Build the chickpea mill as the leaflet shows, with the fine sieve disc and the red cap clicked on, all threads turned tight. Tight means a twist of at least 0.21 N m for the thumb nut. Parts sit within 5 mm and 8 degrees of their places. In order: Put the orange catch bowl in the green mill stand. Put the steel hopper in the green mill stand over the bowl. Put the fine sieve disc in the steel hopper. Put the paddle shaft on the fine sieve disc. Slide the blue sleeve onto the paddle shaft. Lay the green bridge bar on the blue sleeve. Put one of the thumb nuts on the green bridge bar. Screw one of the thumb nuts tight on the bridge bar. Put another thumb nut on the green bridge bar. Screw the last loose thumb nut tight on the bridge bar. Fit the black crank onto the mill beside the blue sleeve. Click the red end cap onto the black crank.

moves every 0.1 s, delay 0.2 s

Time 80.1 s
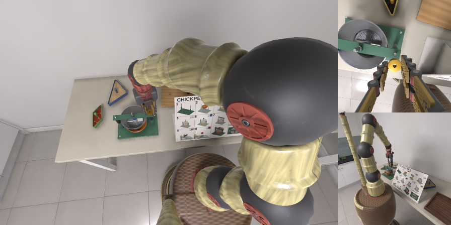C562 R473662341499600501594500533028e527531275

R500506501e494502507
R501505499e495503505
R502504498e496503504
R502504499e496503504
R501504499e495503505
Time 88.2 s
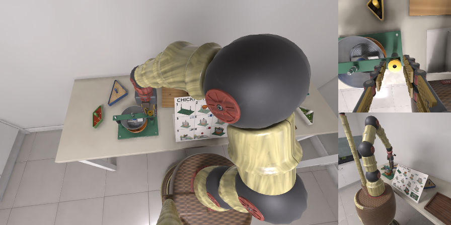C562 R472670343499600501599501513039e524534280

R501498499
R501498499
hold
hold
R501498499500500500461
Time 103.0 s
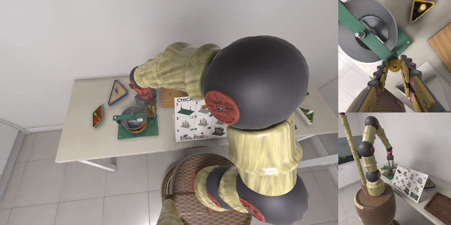C562 R472670343500600501559500581028e523534280

hold
hold
R501496499
hold
hold
R501496499500500500511
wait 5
R502499499500493500500
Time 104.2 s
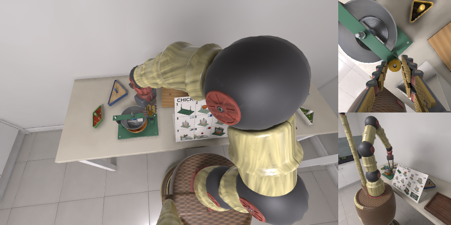C562 R472670343500600501560500580032e524534279

R502499499500482500500
R501499499500469500500
R501499499500456500500
R501498499500448500500
R501498499501445500500
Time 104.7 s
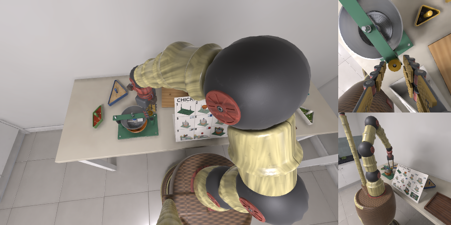C562 R472670343500600501538499593039e523534280

R501498499501444500500
R502498499500444499500
R502498499500444499500
R501499499500445500500
R501499499500445500500
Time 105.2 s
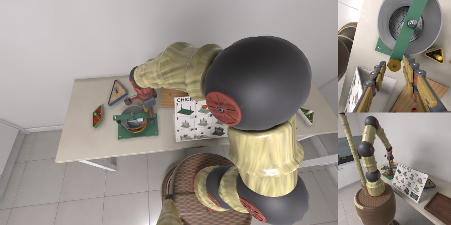C562 R472670343500600501442499581039e524534280

R501498499500444499500
R501498499500444499500
R501498499500444500500
R502498499500445500500
R502498499500445500500
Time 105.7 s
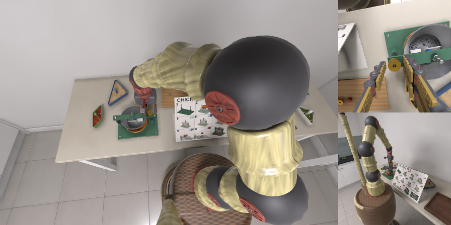C562 R472670343500600501400500491039e523534280

R501499499500444500500
R501499499500444499500
R501498499500445499500
R501498499500445500500
R501498499500444500500
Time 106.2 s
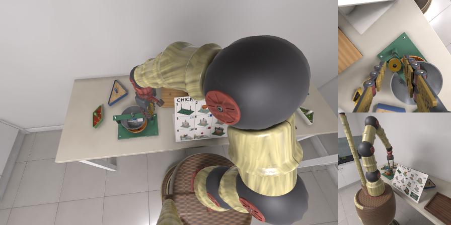C562 R472670343500600501457501410039e523534280

R501498499500444500500
R501498499500445500500
R501499499500445500500
R501499499501444500500
R501498499501444500500
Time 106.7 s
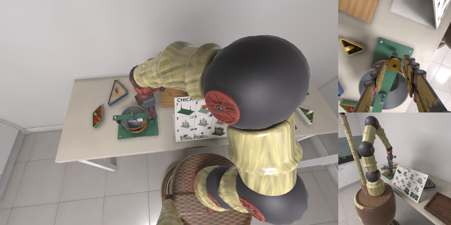C562 R472670343500600501547501412039e523534280

R501498499500445500500
R501498499500445499500
R501499499500450500500
R501498499500461500500
R502499499500476500500
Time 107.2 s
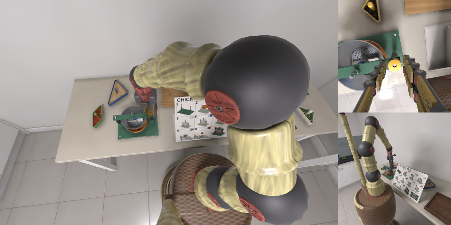C562 R472670343500600501600500505039e523534280

R501499499500490500500
hold
R501499499500500500500
Re497497504
hold
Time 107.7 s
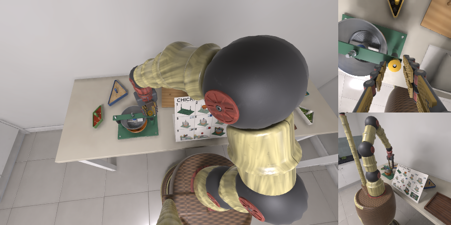C562 R472670343500600501590500543039e523534280

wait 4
R501499499
hold
hold
hold
R502499499500500500461
hold
R501498498
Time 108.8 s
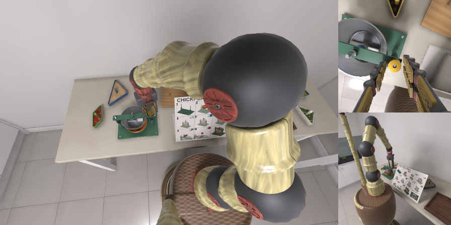C562 R472670343500600501590500543039e523534280

hold
R501498499
hold
hold
hold
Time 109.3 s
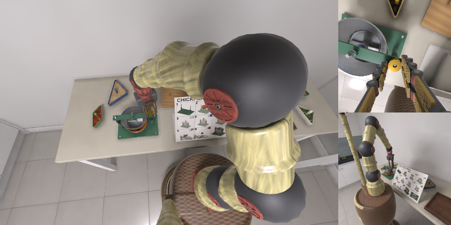C562 R472670343500600501590499543029e523534280

hold
hold
R501499500501506500500
R501499500501517500500
R501499500501531501500
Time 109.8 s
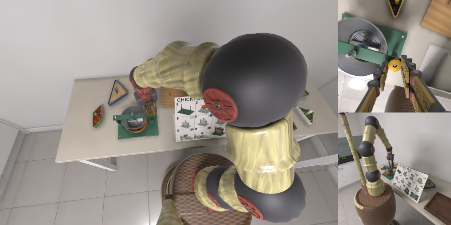C562 R473670343500600501590500543028e523534281

R501499500500545501500
R502499500500553501500
R502498499500556501500
R502498499501556500500
R502498499501556500500
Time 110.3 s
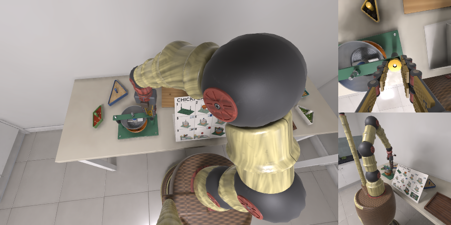C562 R472670343500600501598500481028e523534281

R502498499500556501500
R502498499500557501500
R502498499501557501500
R502498499501556500500
R502498499500556500500
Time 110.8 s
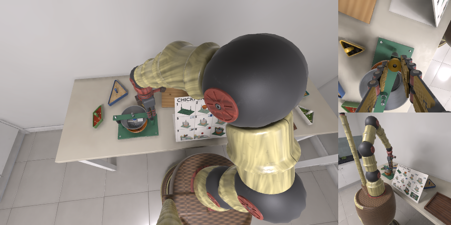C562 R473670343500600501534501406028e523534280

R502498498500556500500
R502498498500556500500
R502498498500556501500
R501498498501556501500
R501498498500556500500
